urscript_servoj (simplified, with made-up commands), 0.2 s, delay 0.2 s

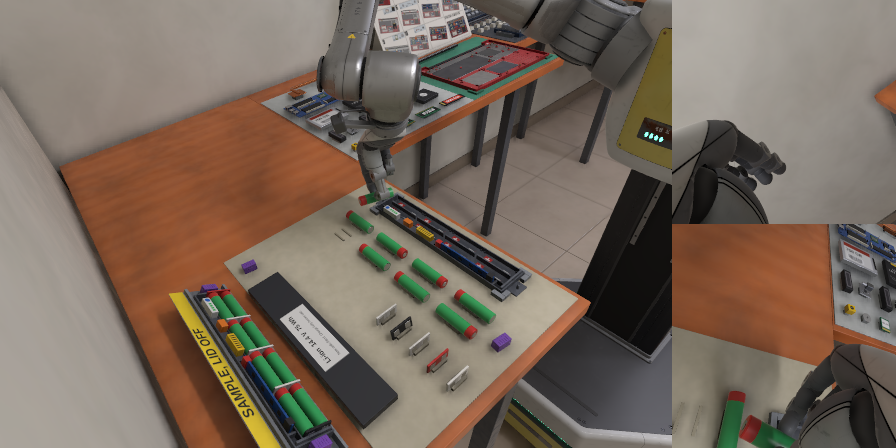R joints 106 75 -110 103 -78 87 -25, 534 -323 64, 12 29 -95, -38 -87 -32, 2, tips 18 39 122, 19 66 124, 7 49 68, -12 47 60. L joints 78 72 -36 114 79 -99 56, 624 299 306, 0 0 -100, -100 0 0, 104, tips 9 10 133, 25 -112 135, 6 -113 135, -11 -113 131. Torso joints 601. Base. Camera 930 140 530, -41 -64 -65, -79 61 -10
right: servoj([1.8450, 1.3061, -1.9164, 1.7952, -1.3610, 1.5208, -0.4299])
right: rq_move(249)
right: set_thumb([0.018, 0.039, 0.122])
right: set_index([0.019, 0.066, 0.124])
right: set_middle([0.007, 0.049, 0.068])
right: set_ring([-0.012, 0.047, 0.060])
left: servoj([1.3619, 1.2604, -0.6343, 1.9930, 1.3754, -1.7195, 0.9711])
left: rq_move(0)
left: set_thumb([0.009, 0.010, 0.133])
left: set_index([0.025, -0.112, 0.135])
left: set_middle([0.006, -0.113, 0.135])
left: set_ring([-0.011, -0.113, 0.131])
set_torso([0.601])
set_base([0.000, 0.000, 0.0000])

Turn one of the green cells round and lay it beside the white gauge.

right: servoj([1.8283, 1.3375, -1.9469, 1.8341, -1.1492, 1.4528, 0.3018])
right: rq_move(255)
right: set_thumb([0.019, 0.048, 0.119])
right: set_index([0.020, 0.058, 0.121])
right: set_middle([0.007, 0.048, 0.068])
left: servoj([1.3593, 1.2608, -0.6344, 1.9950, 1.3742, -1.7176, 0.9720])
set_torso([0.602])
set_base([0.000, 0.000, -0.0001])
